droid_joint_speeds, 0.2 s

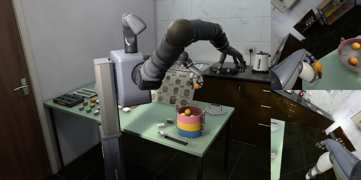R joints -6 130 26 121 105 -56 50, 463 -270 464, 0 0 -100, 100 0 0, 96, tips 15 -12 123, 21 106 124, 4 106 125, -13 107 122, -28 104 102. L joints 73 48 -70 114 72 -65 17, 512 108 265, 0 0 -100, -67 74 0, 21, tips 16 -21 124, 15 -71 125, 7 -43 69, -9 -41 61, -21 -40 55. Torso joints 769. Base. Camera -227 -1161 764, 22 92 -33, 96 -26 -7

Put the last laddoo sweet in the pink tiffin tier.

[0.00, 0.00, 0.00, 0.00, 0.00, 0.00, 0.00, 0.00, 0.000, 0.000, 0.000, 0.000, 0.000, 0.000, 0.000, 0.000, 0.000, 0.000, 0.000, 0.000, 0.000, 0.000, 0.000, -0.07, -0.19, -0.07, -0.10, 0.28, 0.12, -0.69, 0.93, 0.000, 0.000, 0.000, 0.000, 0.000, 0.000, 0.000, 0.000, 0.000, 0.000, 0.000, 0.000, 0.000, 0.000, 0.000, 0.001, 0.000, 0.000, 0.00]
